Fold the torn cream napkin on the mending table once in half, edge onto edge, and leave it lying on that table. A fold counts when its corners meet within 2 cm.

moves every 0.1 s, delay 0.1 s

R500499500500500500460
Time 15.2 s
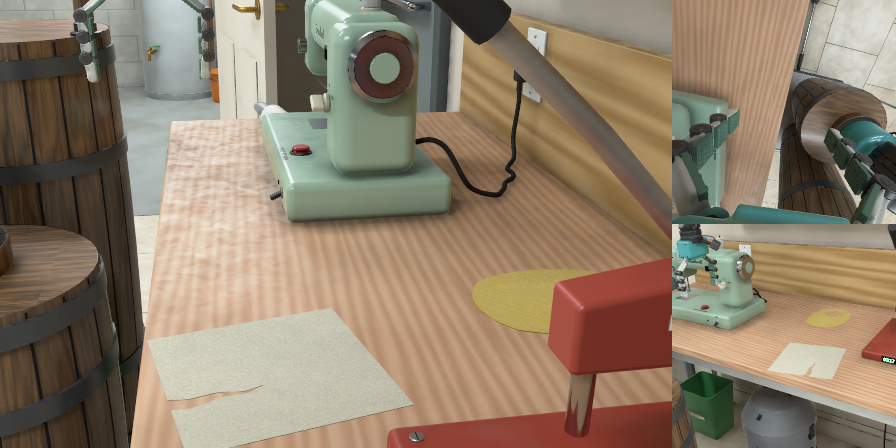C521 R444543484500600500402500483116

R501504495500498500460
R504511487500494500460
R507518474500490500500
R510523463500486500460
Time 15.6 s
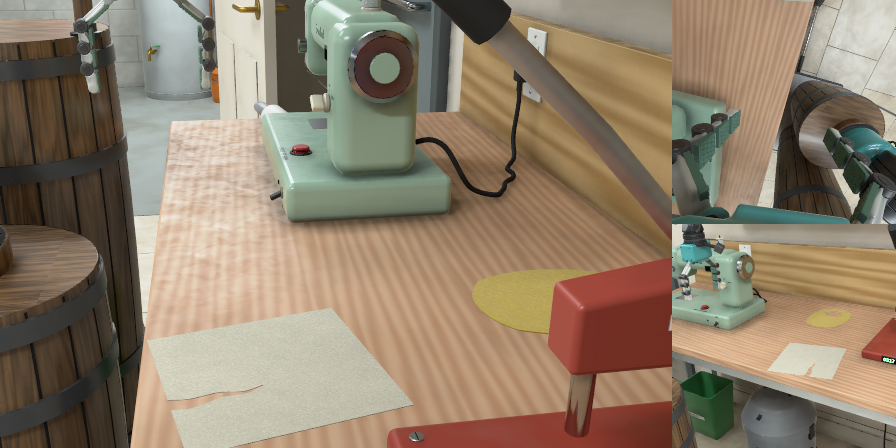C521 R446548478500600501403500475106

R511525456499483500460
R512524453499482500460
R512524452499483500460
R512524452499483500466
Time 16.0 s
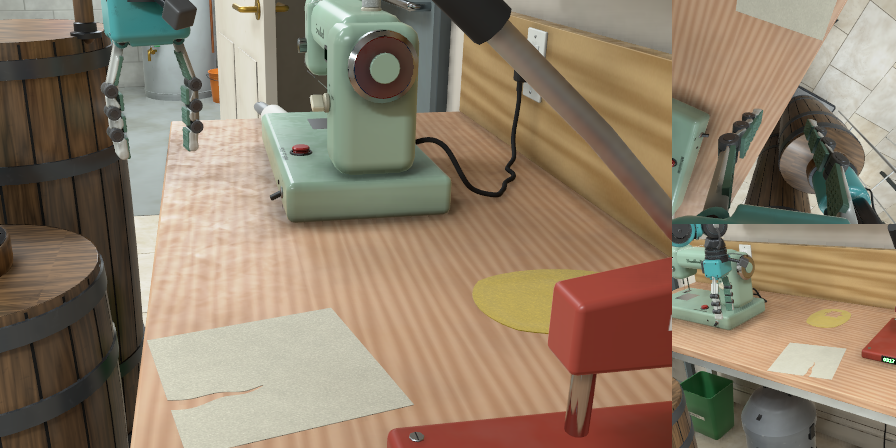C521 R451559458500600501413501451049

R512523452499482500500
R512523452499482500500
R512523452499483500500
R512523452498483500500
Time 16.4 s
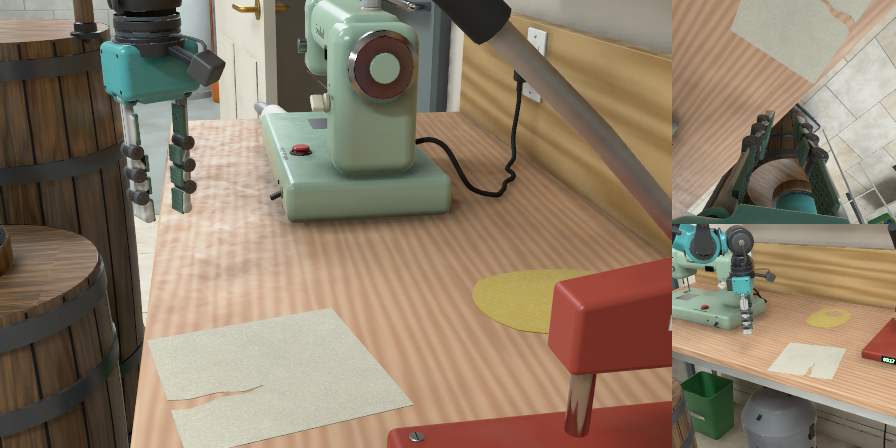C521 R456569438500600501428501430030

R512524452498482500500
R511524453499482500500
R511525454499483500500
R511526455499483500500
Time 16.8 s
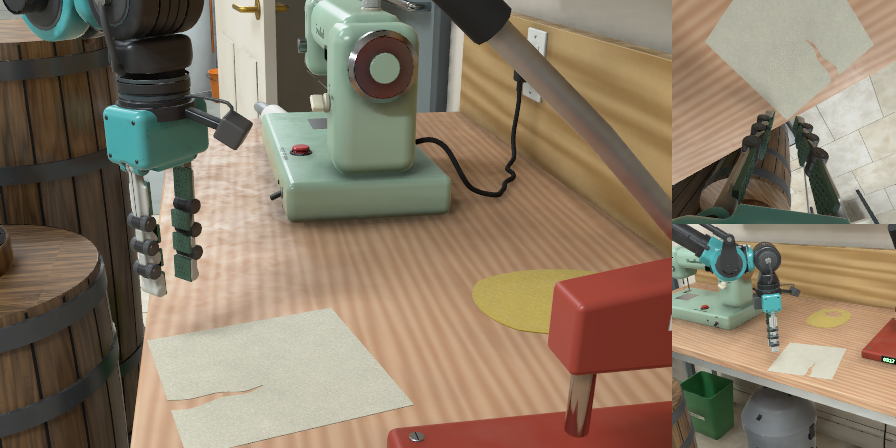C521 R461579420500600501446501416030

R510525460499486500500
R508522469499492500500
R505516482
R502508492
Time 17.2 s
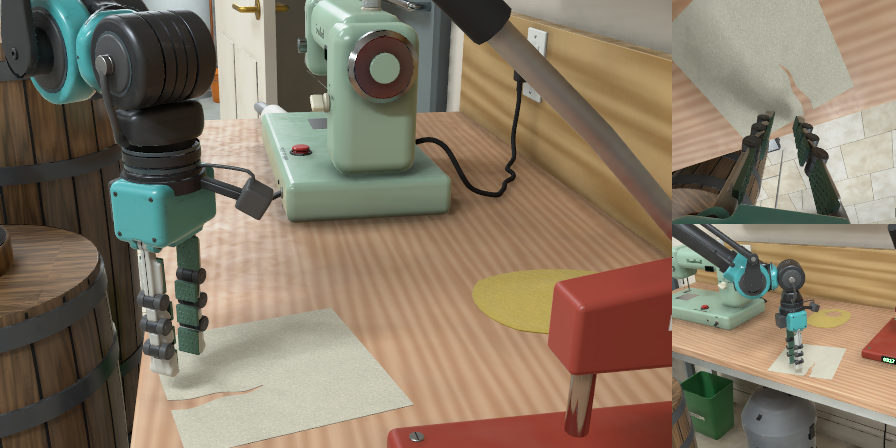C521 R465590404500600500461501408030

R500502498
hold
hold
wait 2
R499498501
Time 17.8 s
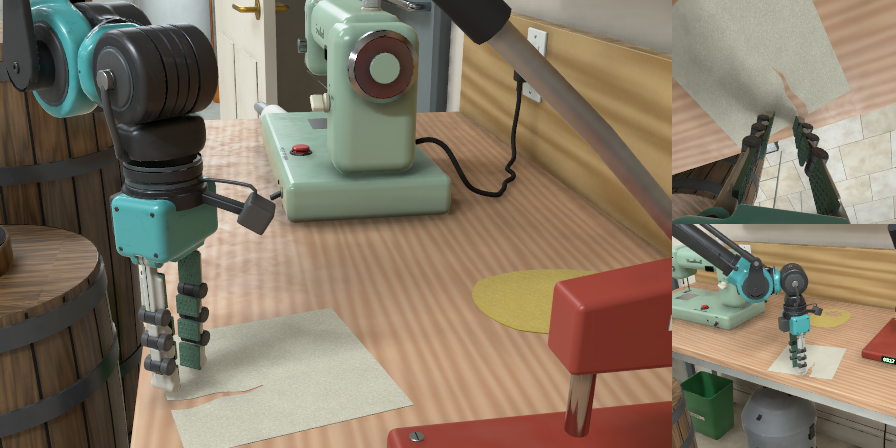C521 R465591403500600500461500408030

hold
R500498501
hold
hold
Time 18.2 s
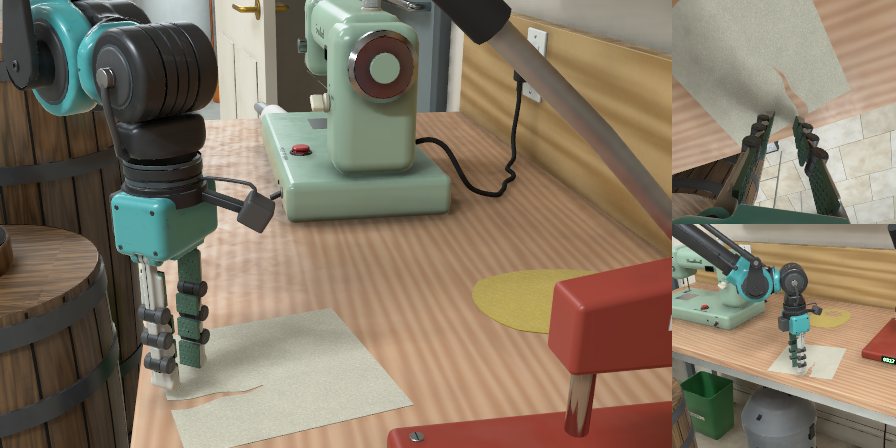C521 R465591403500600500461500408030

hold
R500502500
R500505500
R500506500
R500505500
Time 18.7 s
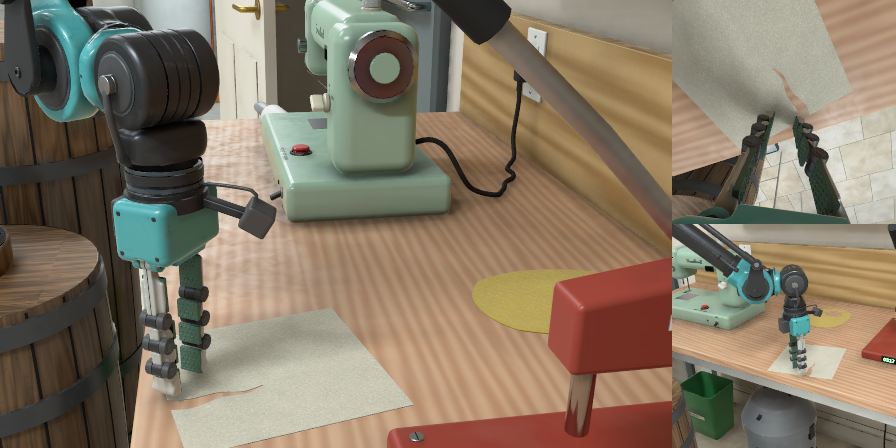C521 R465593403500600500461500408030

R500503500
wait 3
R500501501500500500495
R500501501500501500490
hold
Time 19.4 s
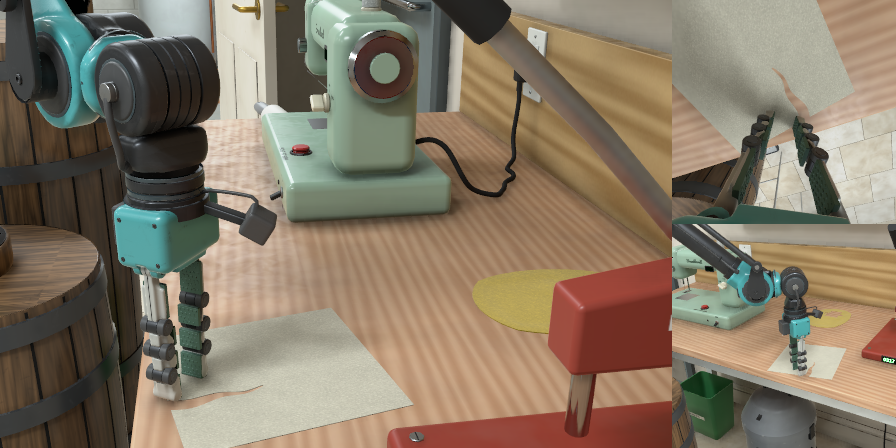C521 R465593403500600500460500408030

R500502500500501500490
R500502500500502500500
R500502500500502500490
R499502501500501500490
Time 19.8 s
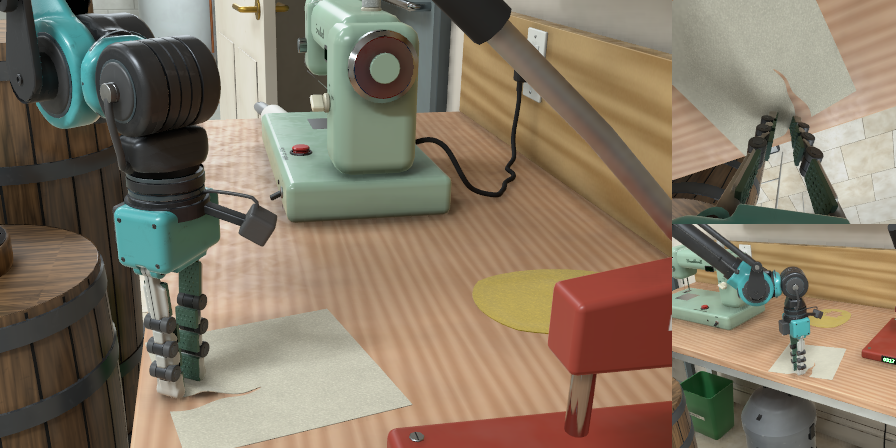C521 R465593403500600500458500409020

R499502501500501500490
R500503500500502500490
R500503500500502500491
R500502500500501500495
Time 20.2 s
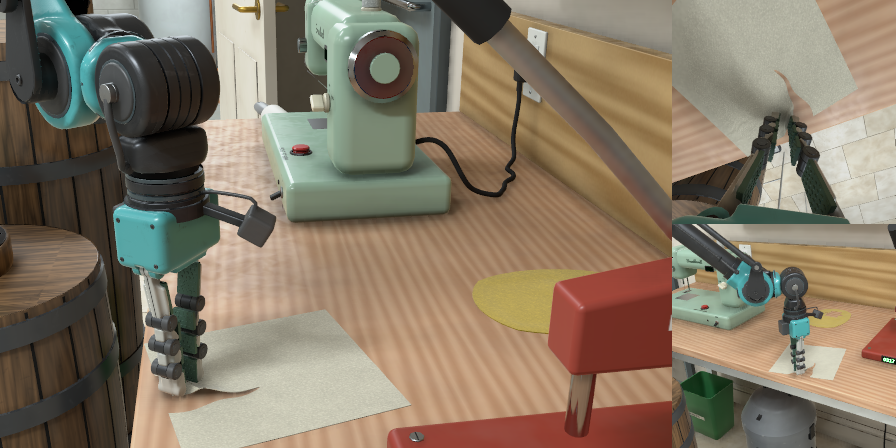C521 R465594403500600500457500410008

R500503501500501500500
R500502501500502500500
hold
hold
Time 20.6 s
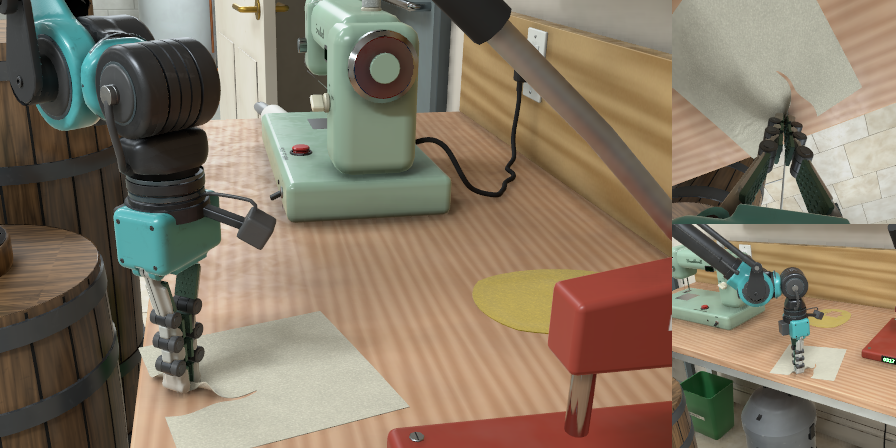C521 R465594403500600500455500411002

R500498501500504504500
R501495502500509507500
R502493503499512509500
R502492503498514510500
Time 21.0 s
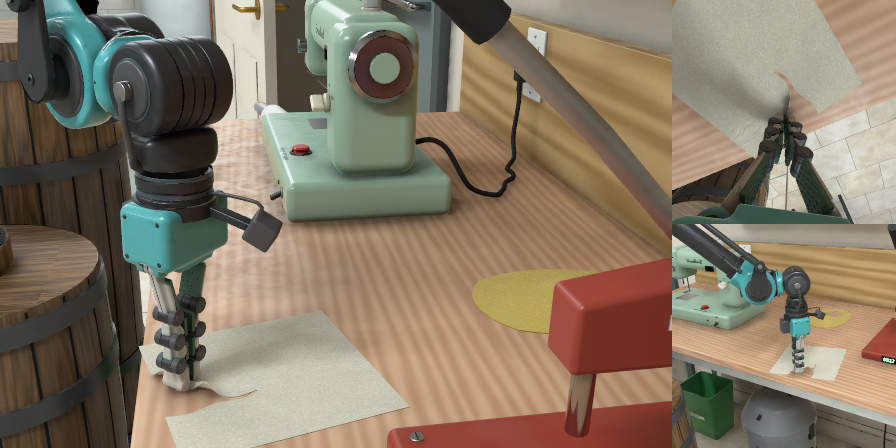C521 R466593404494600500447496415002

R503493504497515510500
R504494504497515510500
R505494504497515509500
R505494504496516508500
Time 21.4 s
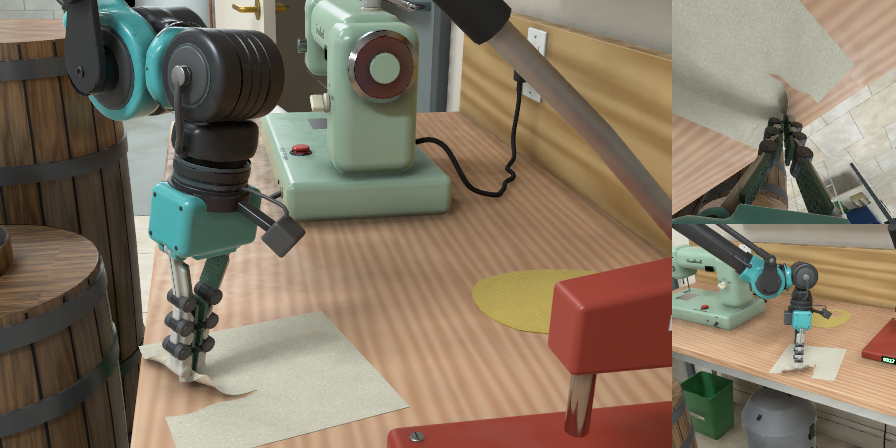C521 R467590405479598499432484429002

R505494505495516507500
R506495505495516506500
R506496506495517506500
R508496506494517505500
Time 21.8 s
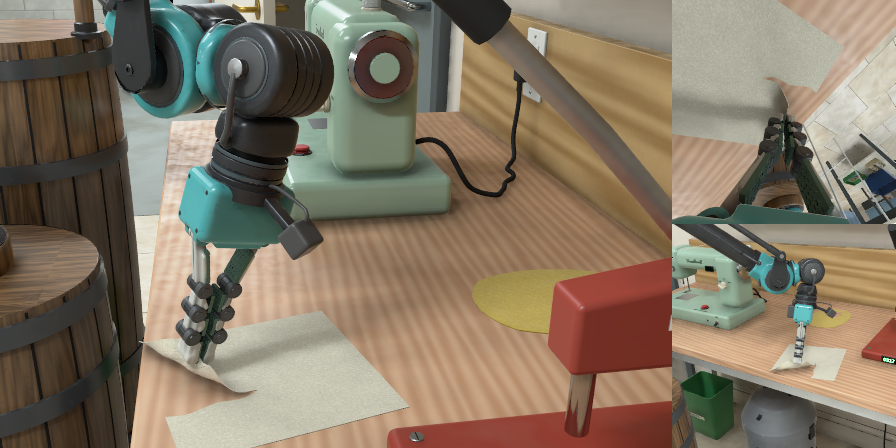C521 R470589407469595498419472449002

R509496507493516505500
R510496507494516504500
R512496507494516503500
R512497507493517503500
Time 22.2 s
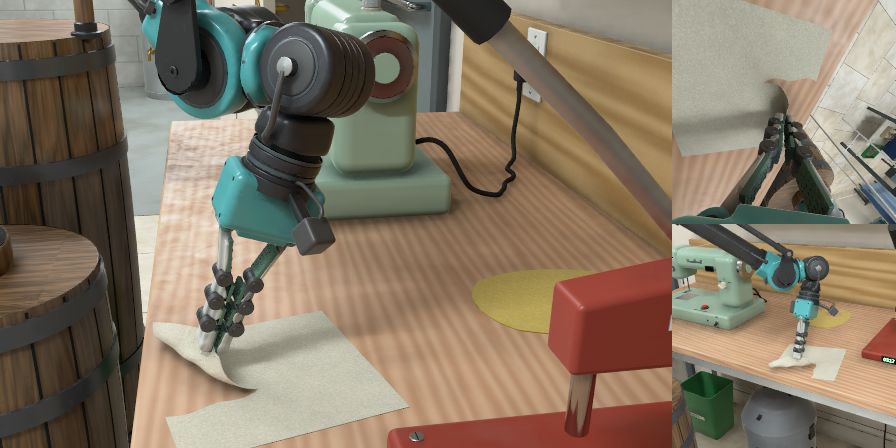C521 R474587410462592498411463473002

R513498508493517502500
R516498508493516500500
R518499507493516499500
R520499506492517499500
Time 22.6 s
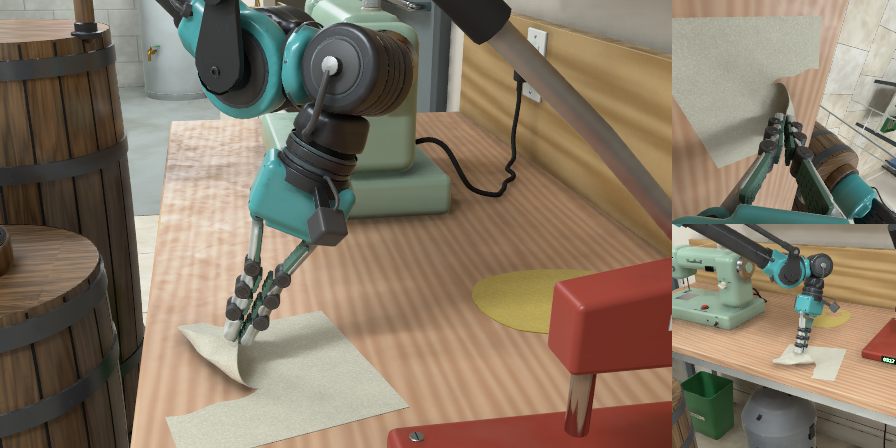C521 R480587413459591498409459496002

R524500506492517500500
R528502507493516499500
R531505508495513496500
R531507508496510492500
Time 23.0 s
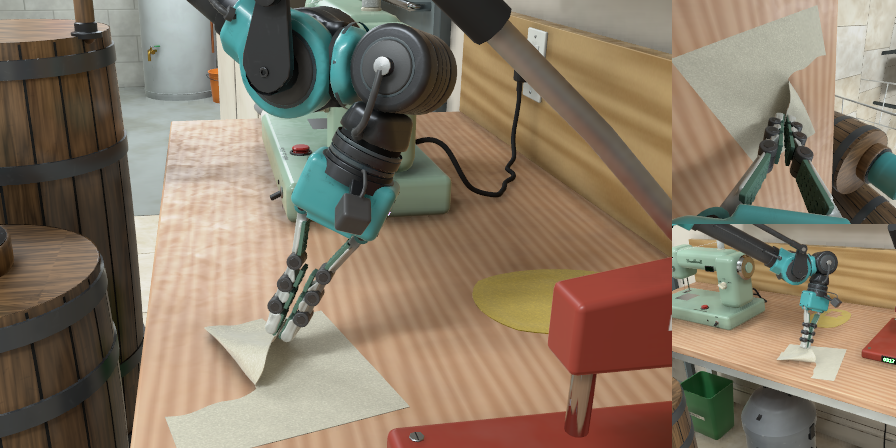C521 R492588416460592498411462526002

R523508507498507490500
R515507505500503490500
R507504502500501492500
R502501501500500495500
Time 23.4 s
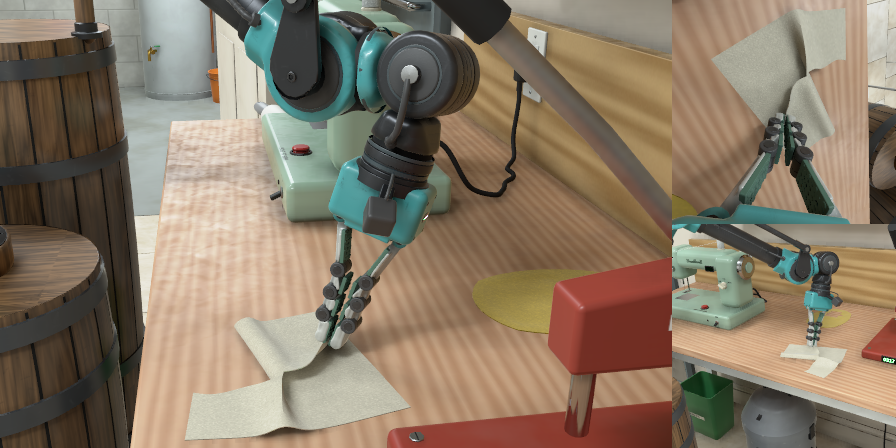C521 R501592419471596498410474534002

R500500501
hold
hold
hold
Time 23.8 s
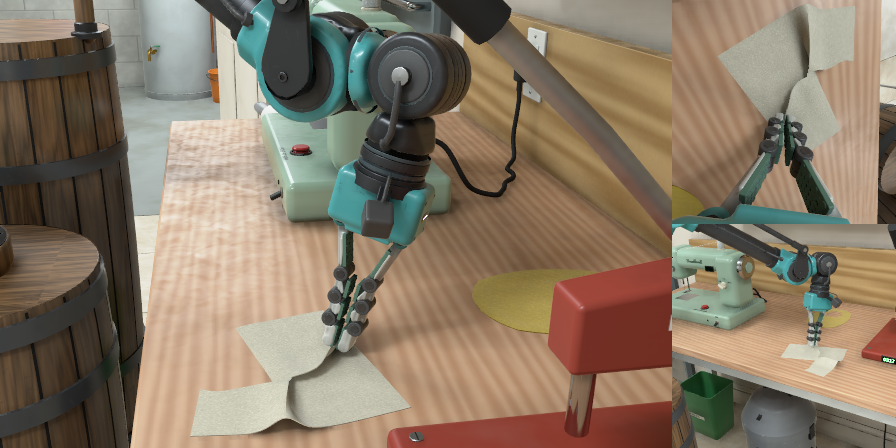C521 R502592419474597498409476534002

hold
hold
R498498500
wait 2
R499499500
hold
R499498500500500500528
R499498500
R499498500500499500538
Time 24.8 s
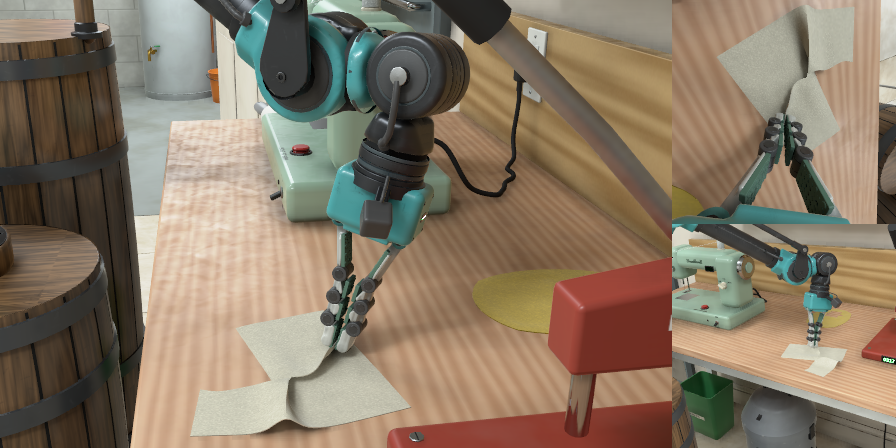C521 R502592419474597498409476534002

hold
R498497500500501499500
R495493499500502492500
R491490497500501486500
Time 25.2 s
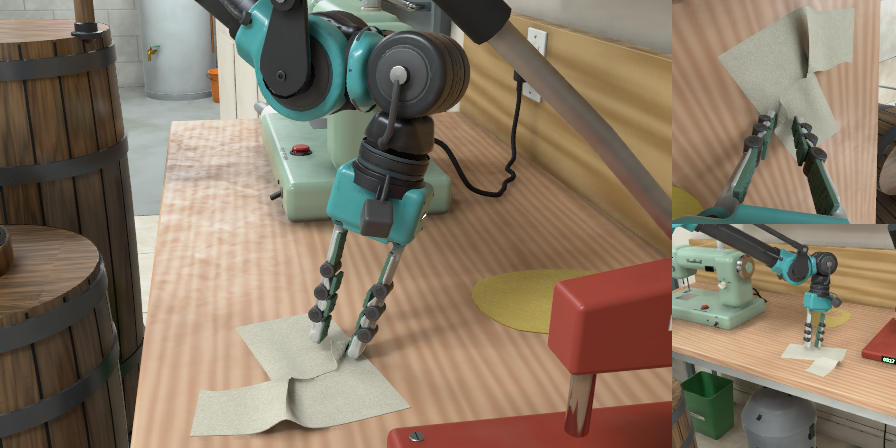C521 R501591418476597499409478534039

R490492498501501483500
R492498500501501483500
R496505501500501489500
R500509501500500496496
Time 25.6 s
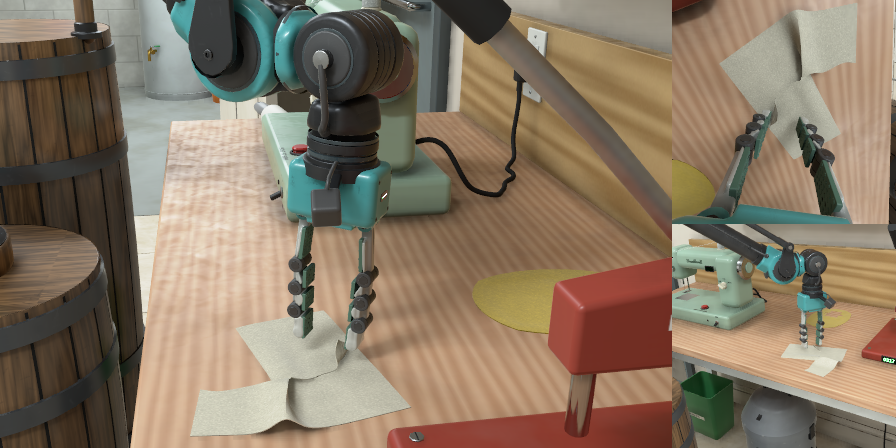C521 R498590418499600500407499536040

R506507498
R510503496500500500491
R513500495
R513499495500500500496
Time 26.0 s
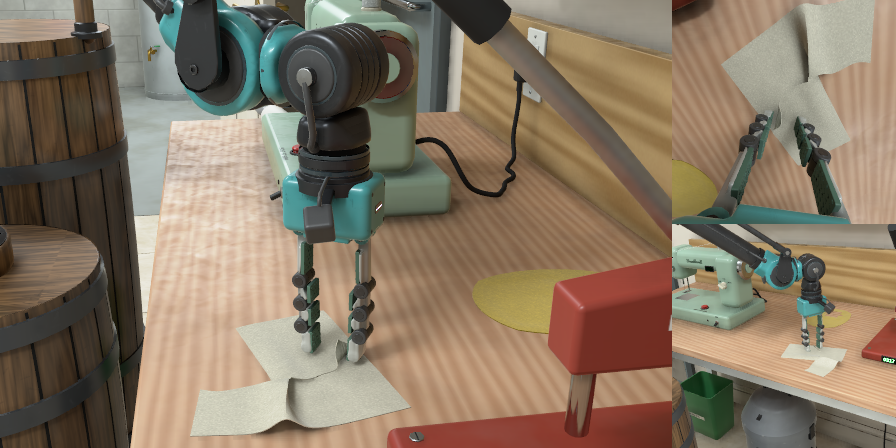C521 R501593417500600500407500536031

R512498495
R511498496
R509493497
R506488497
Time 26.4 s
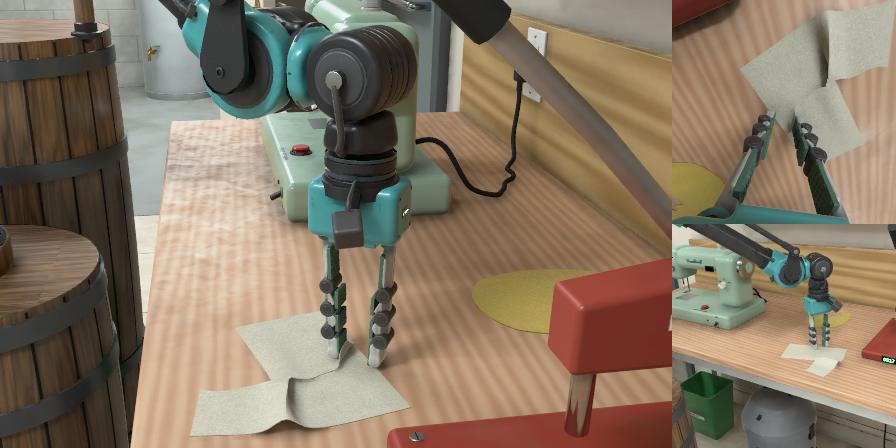C521 R507592415500600500407500536027

R501486497500495499500
R495485496500490499500
R489485493500485500500
R485485490500483500500
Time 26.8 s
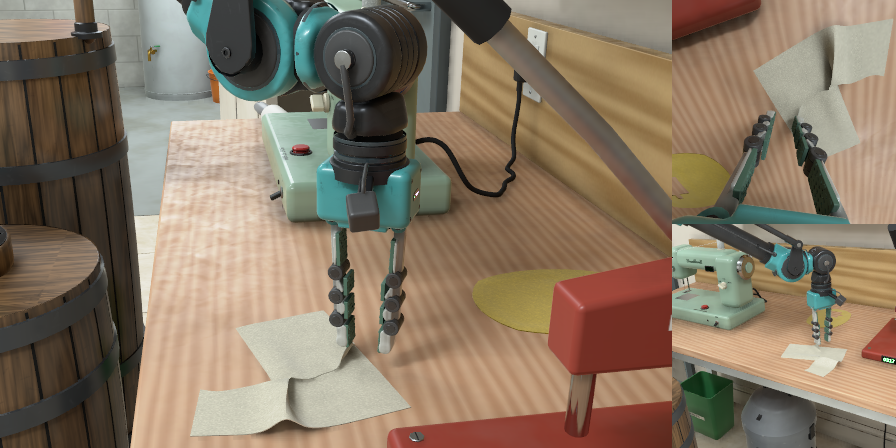C521 R507587413500600500403500526027

R482488488500483500500
R481490488500482500500
R481493487500482500500
R481495487499482500500
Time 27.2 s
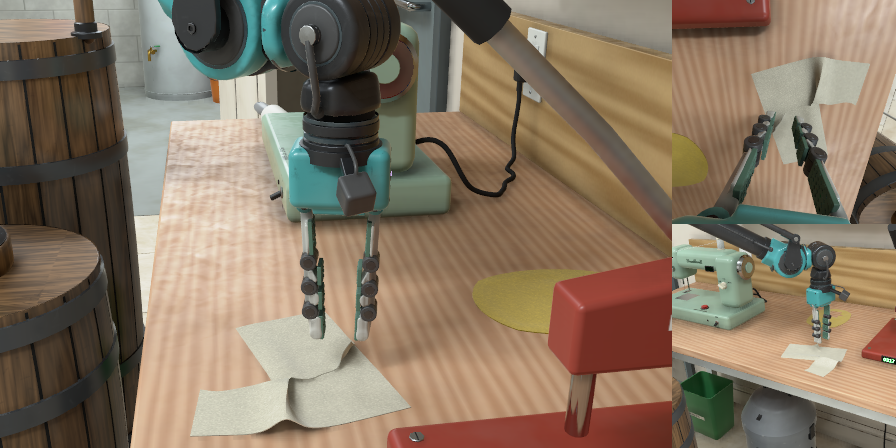C521 R499582408500600501400500500027

R480497487499482500500
R480498487500483500500
R481499487500483500500
R481500487500482500500
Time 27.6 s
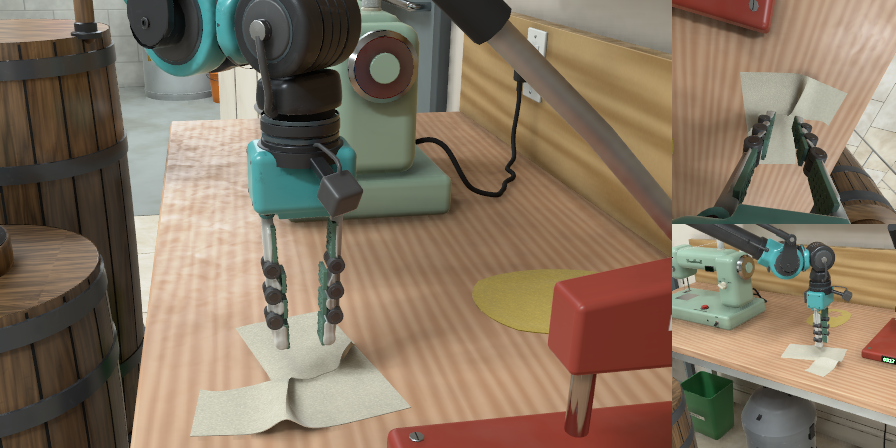C521 R491582402500600500403501474027

R481501487500482500500
R480502487500483501500
R481504487499483501500
R481505487499482500500
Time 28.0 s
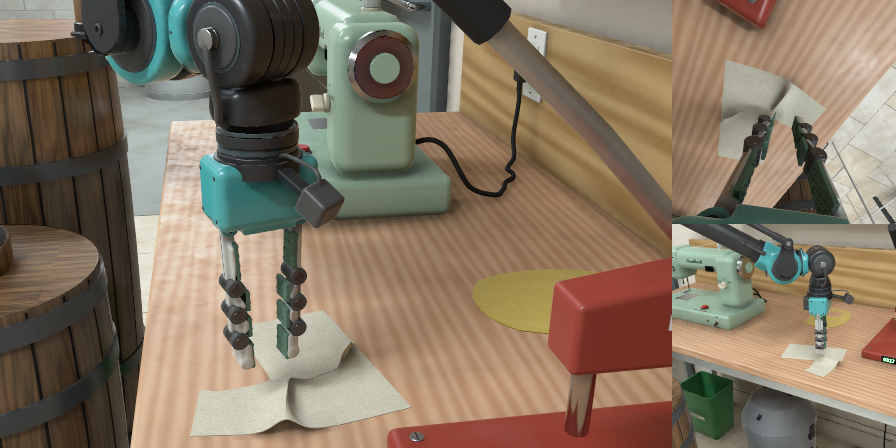C521 R483583396500600501414500449027

R482507488500482500500
R483509489500483500500
R486511491500487500500
R489512493500491500500
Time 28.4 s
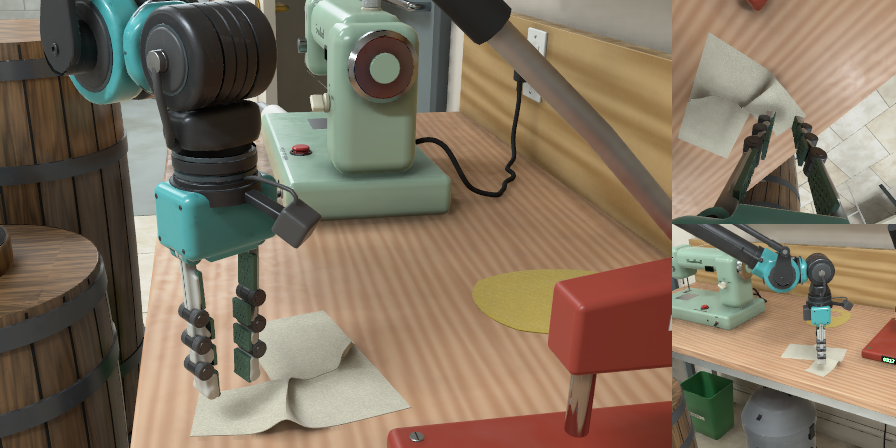C521 R477586391500600500428500431027

R493509496
R497504499
hold
R500499500
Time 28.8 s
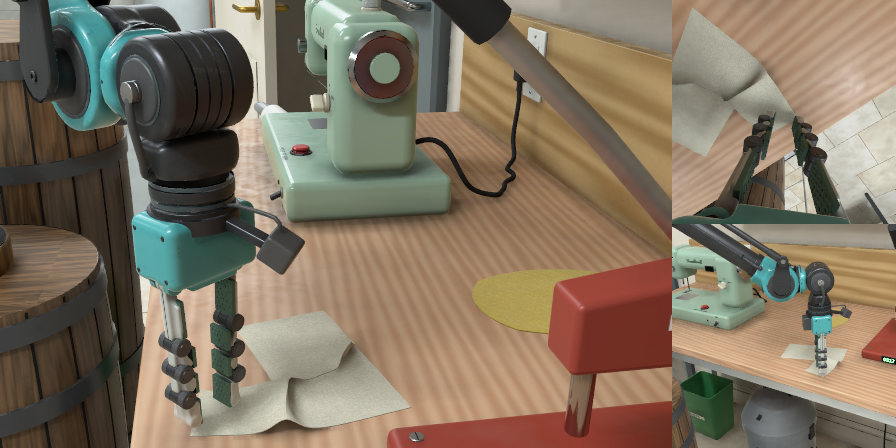C521 R474590389500600500433501425027

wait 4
R500499501
R501499501
hold
hold
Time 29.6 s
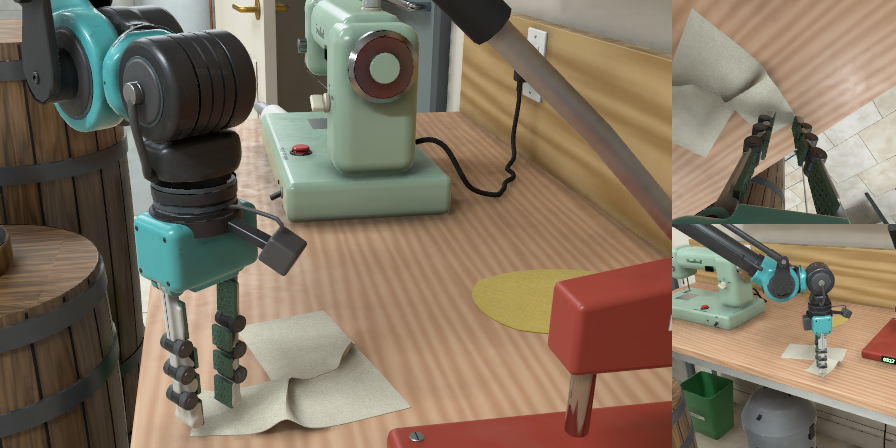C521 R474591389500600500433500425027

hold
R500503501
R500506501
R500507500
R499506500
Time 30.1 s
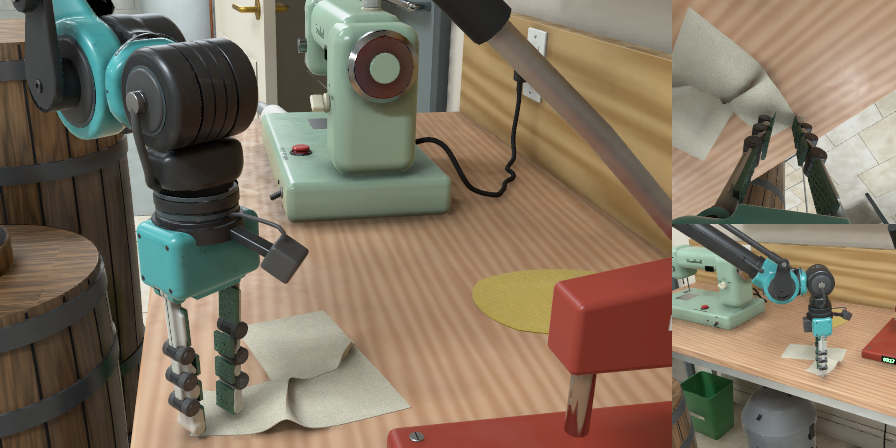C521 R474593389500600500433500425027

R499503501500499500500
R499502501500499500497
R499502501500500500500
R499502501500502500492
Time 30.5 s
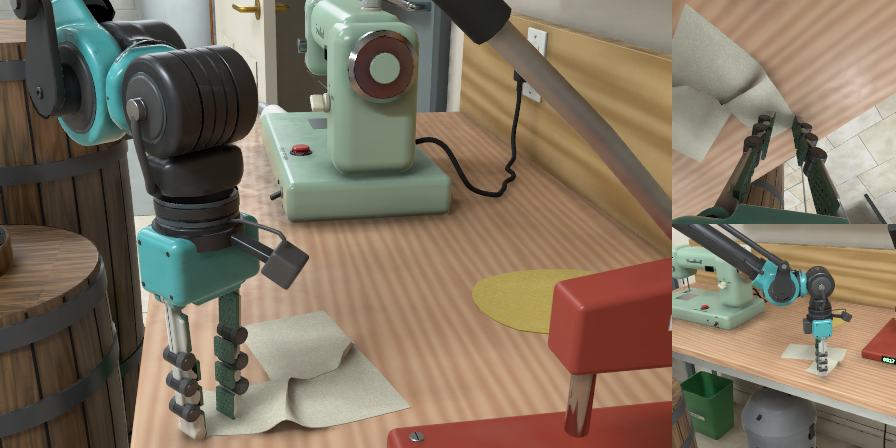C521 R474593389500600500434500425027

hold
R499502500500502500490
R500502500
R500502500500501500493
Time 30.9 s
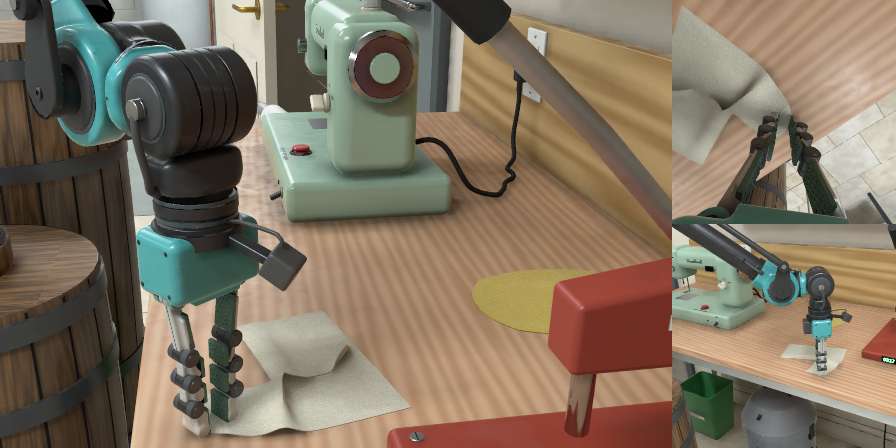C521 R474594389500600500432500427016

R500502501500501500500
R500502501500502500496
hold
R499502500500501500495
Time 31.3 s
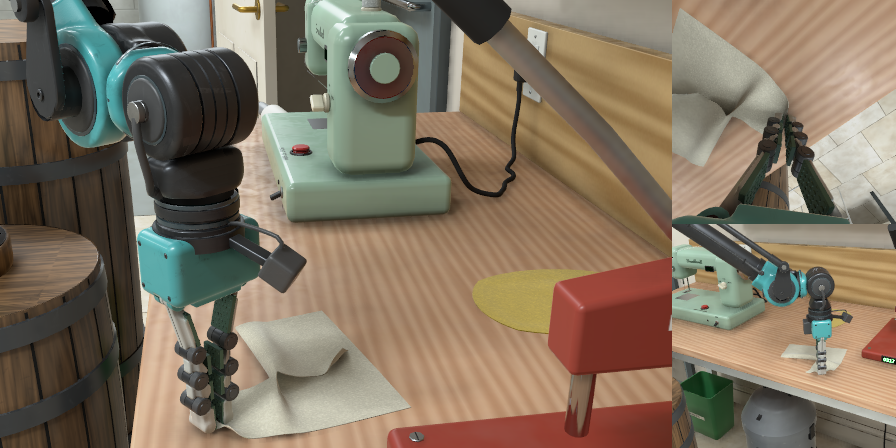C521 R474594389500600500430500428004

R499502500500501500500
R499502500500502500500
hold
R499502500500501500500
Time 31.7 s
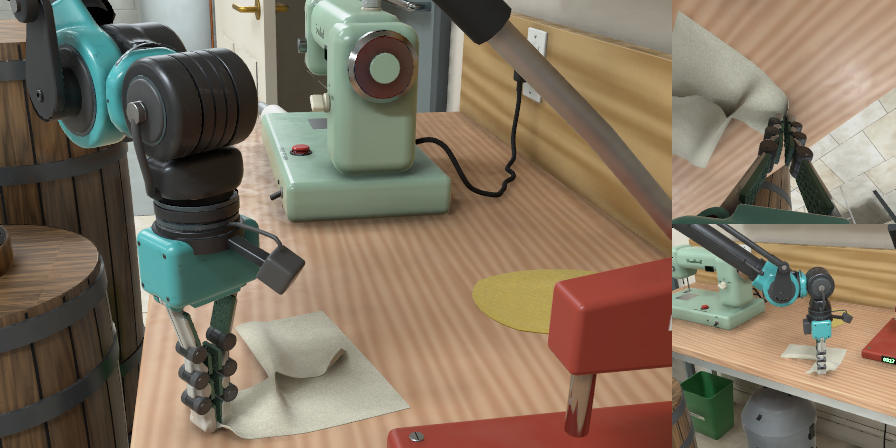C521 R474594389500600500429500430002

hold
hold
R501498500500505504500
R502495500500509508500
R504492501500512510500
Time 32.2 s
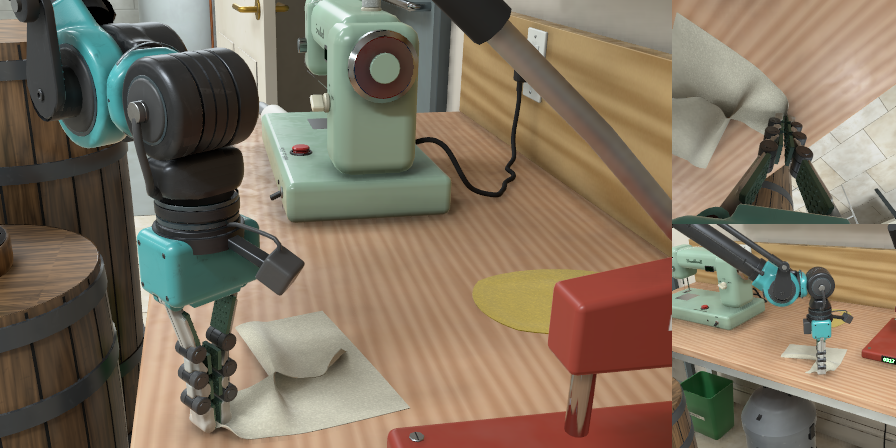C521 R475593389497600500425498433002

R504491501500514511500
R505492501499516511500
R507493501498516510500
R508494502497516508500
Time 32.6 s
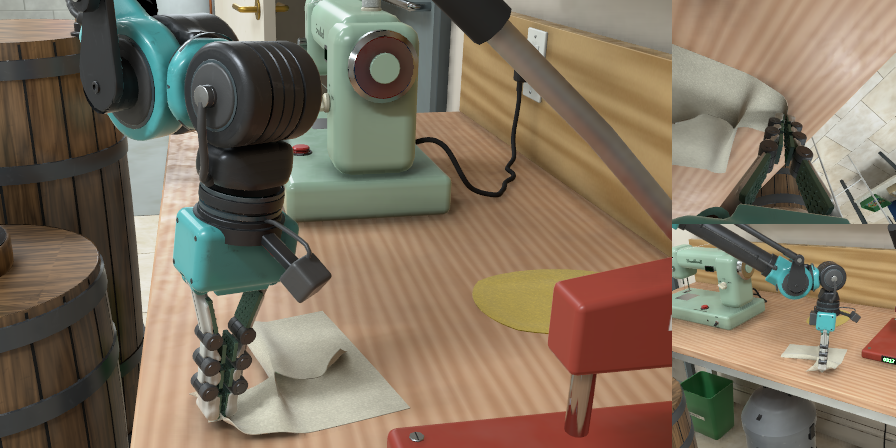C521 R476591389483599502416486448002

R509495502497517507500
R510495502496517507500
R511496502495517506500
R514496503495517505500
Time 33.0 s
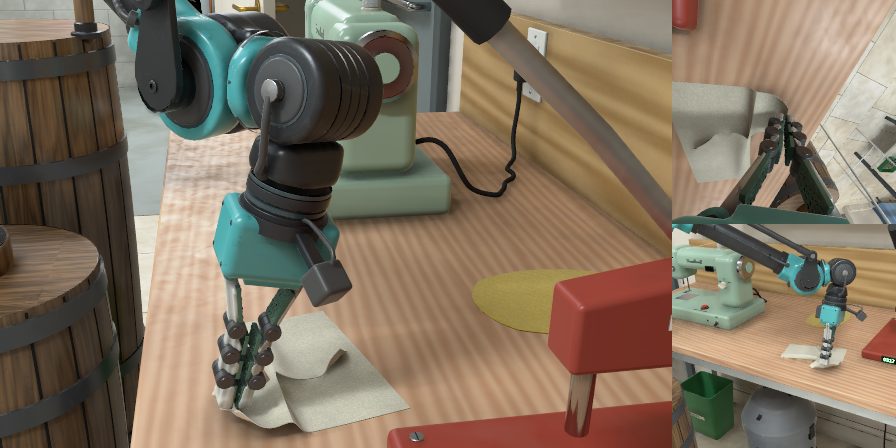C521 R481589390471596502407473474002

R516497504495518505500
R518497505494518503500
R520498506494518502500
R522499506494517501500
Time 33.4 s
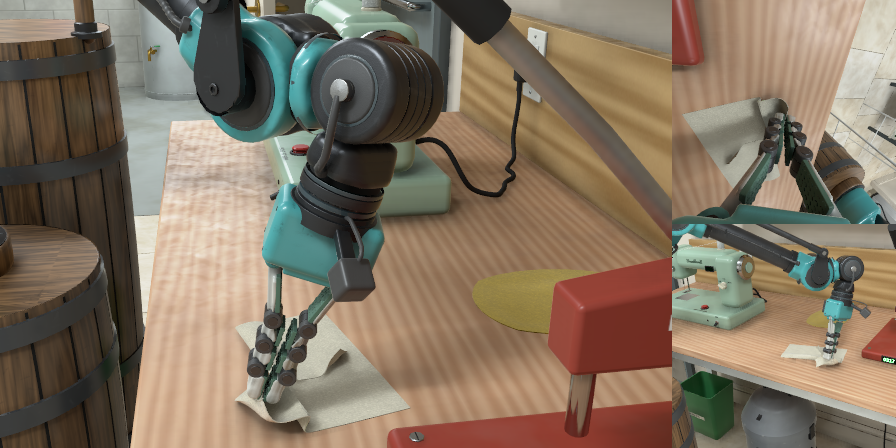C521 R488588391466594503406466498002

R526499507494517500500
R531499510494516500500
R534500511495515499500
R530505510496510496500
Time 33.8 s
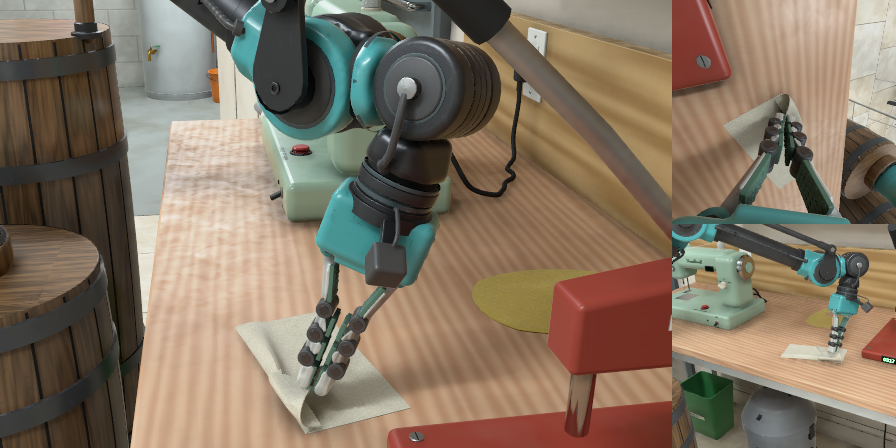C521 R501588395466594503410466528002

R522510508497505492500
R513508505499502493500
R505503503500501496500
R501501501500500498500
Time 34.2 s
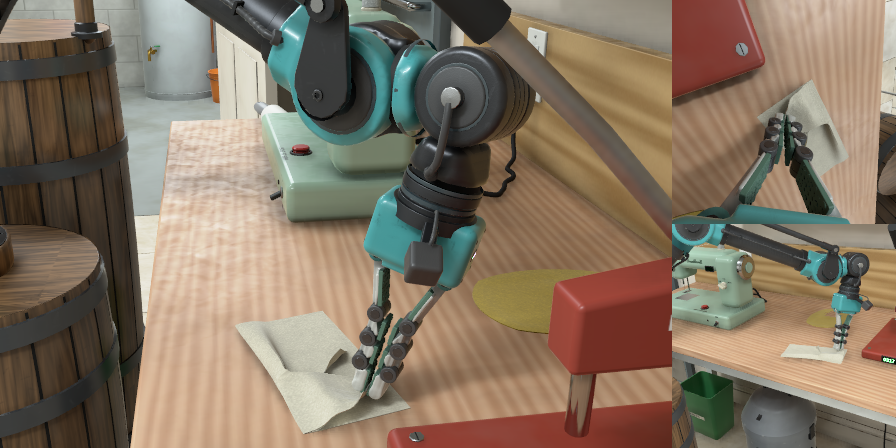C521 R510592398473596502410474536002

hold
R499498500
hold
hold
hold
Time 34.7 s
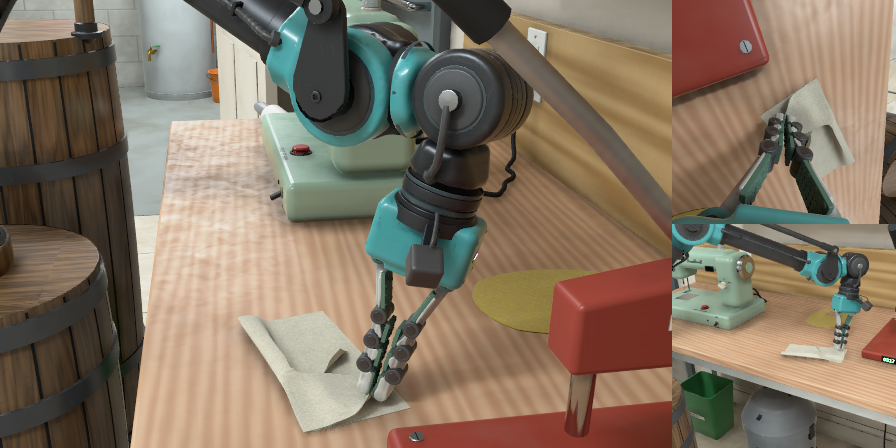C521 R510592398474597502410475535002

hold
R498498500
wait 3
R499498501500500499540
R499497501500500497540
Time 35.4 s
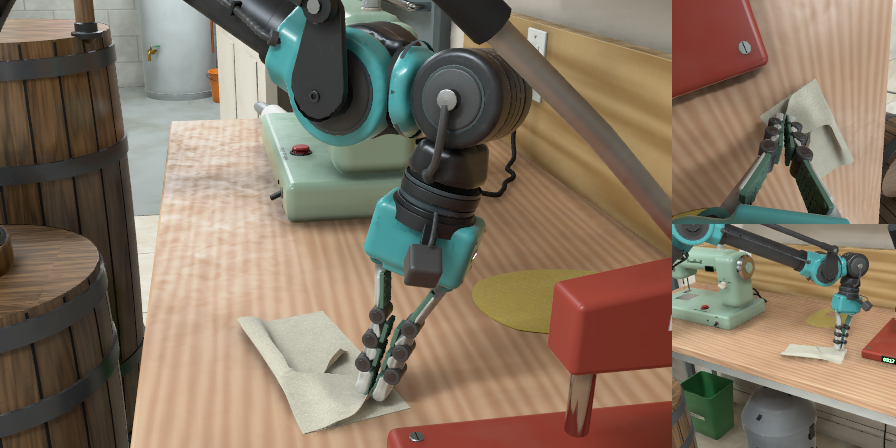C521 R510592398474597502410475535002

R498493501499500492540
R498490501498501487540
R498491501498501484540
R498495500498501484540
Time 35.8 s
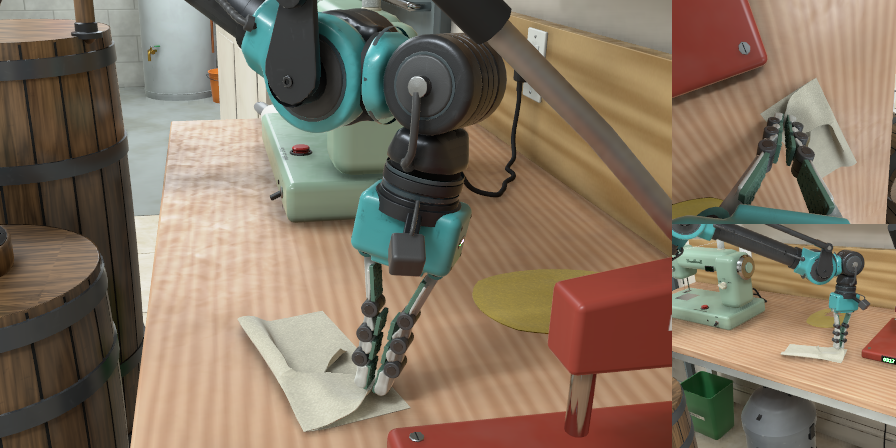C521 R509590398488599501408488536014

R498499500499500490530
R499500501
R500500500500500499500
hold
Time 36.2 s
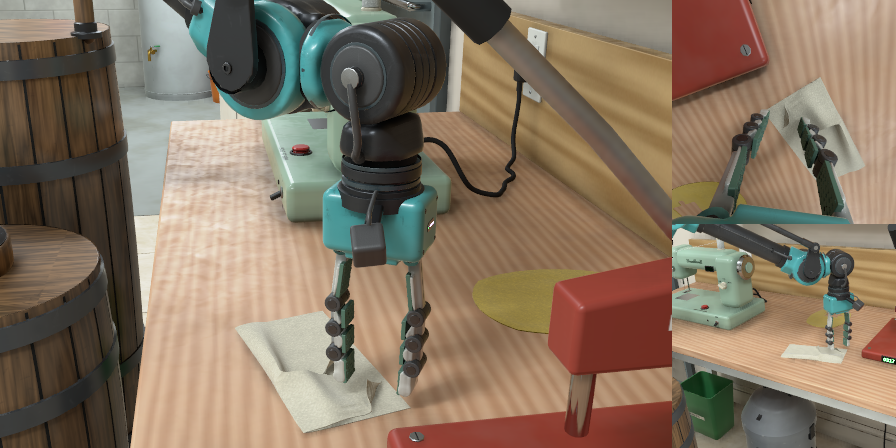C521 R509590398500600500407500536050

hold
hold
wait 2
R499503502
R499507503500500500488
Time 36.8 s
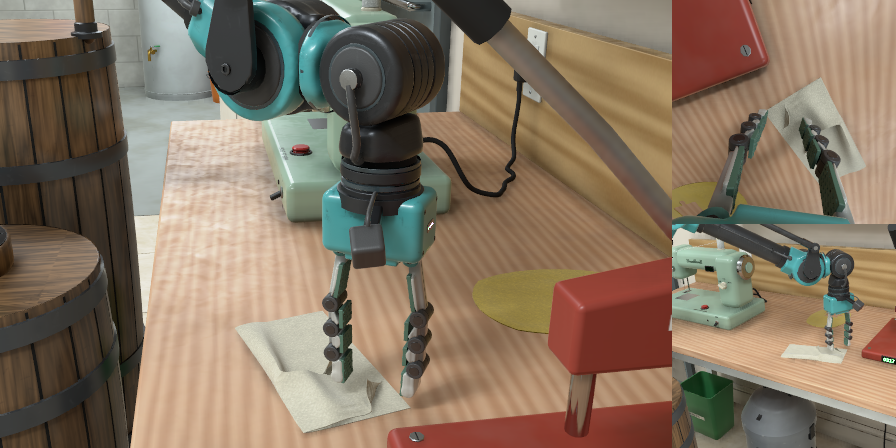C521 R509590398500600500407500537050

R499507502
R499504501500500500473
R499501501500499500500
R499499501500499500460
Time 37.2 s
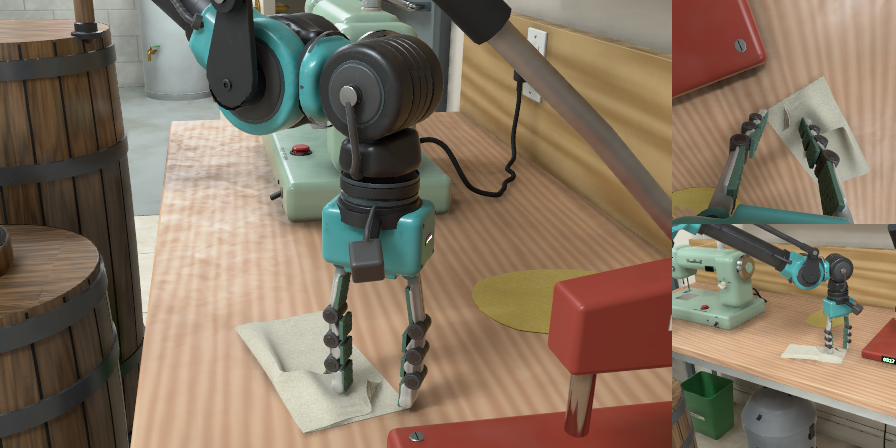C521 R509593399500600500407500536039

R499499500500499500500
R499499500500499500473
R499500500500498500500
hold
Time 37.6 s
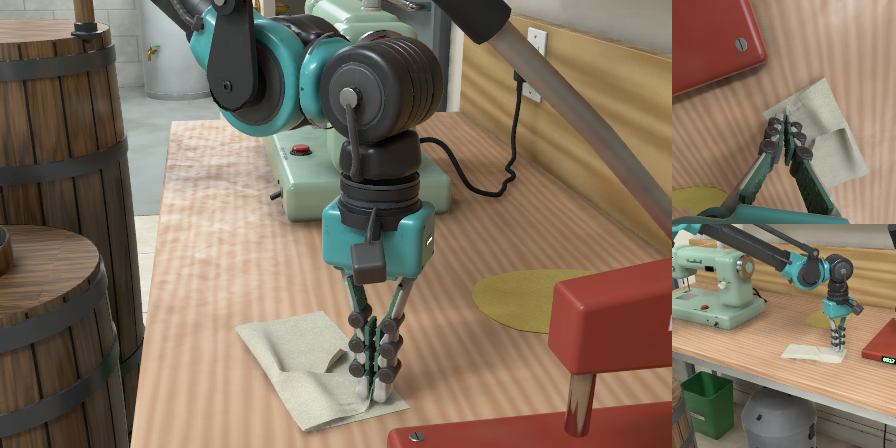C521 R509593399500600500406500534001

R499499501500499500500
R499499501500499500500
hold
hold
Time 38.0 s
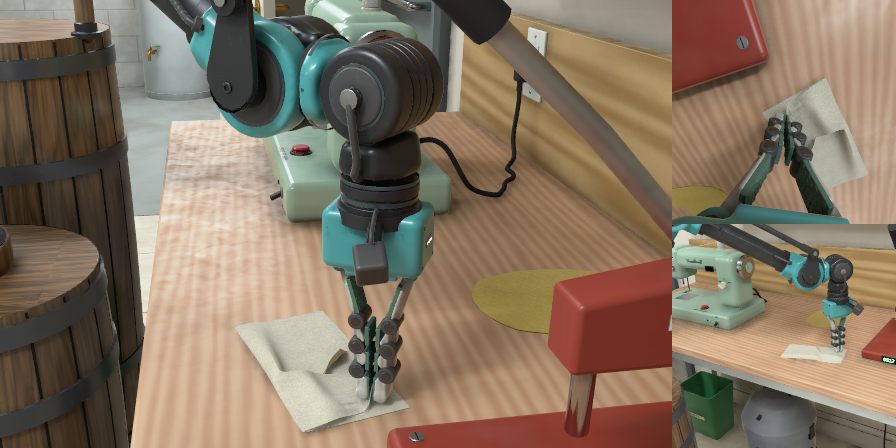C521 R509593399500600500406500533001

R496495502502501505500
R492491503504502511500
R487490505505503514500
R483492507506502515500
R482496508506501515500
